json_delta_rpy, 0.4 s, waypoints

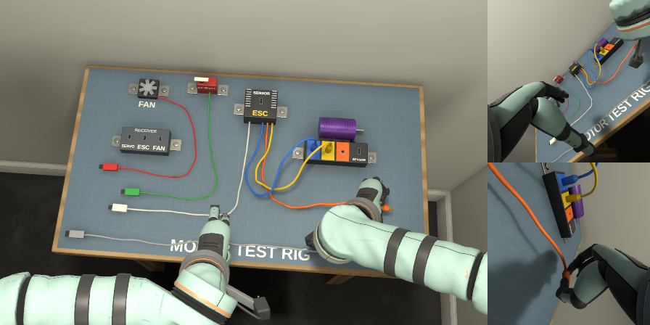R 575 -233 36, -8 -56 -83, 99 -16 1, 3, tips 15 27 90, 15 47 92, 6 37 53. L 472 54 158, 0 0 -100, -100 0 0, 81, tips 13 10 103, 18 -89 104, 3 -90 105. Base. Camera 343 9 979, 31 1 -95, 3 -100 -1

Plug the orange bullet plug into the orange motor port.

{"right": {"position": {"x": 15.9, "y": 6.2, "z": 25.4}, "rotation": {"roll": 16.2, "pitch": -3.3, "yaw": -1.0}, "grip": 0.00, "thumb": {"thumb_x": 0.8, "thumb_y": 3.4, "thumb_z": -1.2}, "index": {"index_x": 0.6, "index_y": -3.8, "index_z": -2.5}, "middle": {"middle_x": 0.0, "middle_y": 0.5, "middle_z": 1.0}}, "left": {"position": {"x": 0.3, "y": -0.3, "z": -0.2}, "rotation": {"roll": 0.1, "pitch": 0.1, "yaw": 0.0}}, "base": {"forward": 0.1, "left": 0.0, "turn_left": 0.0}}
